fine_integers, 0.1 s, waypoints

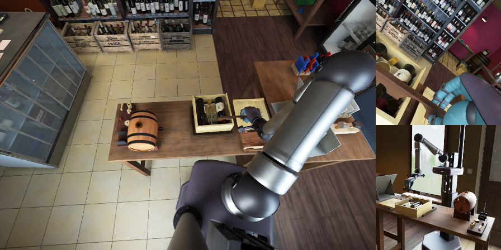R 499 -33 164, 29 9 -95, 90 32 30, 8, tips 15 35 124, 24 58 125, 6 57 125, -10 43 56, -22 42 51. Base. Camera 3 168 940, 42 11 -90, 25 -97 0
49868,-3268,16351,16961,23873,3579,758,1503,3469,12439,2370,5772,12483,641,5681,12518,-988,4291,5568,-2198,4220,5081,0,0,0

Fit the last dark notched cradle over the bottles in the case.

49757,8103,15575,17113,24216,2373,0,1576,4448,12157,2265,5432,12372,578,5165,12335,-998,4314,5548,-2164,4224,5093,-13,-35,0
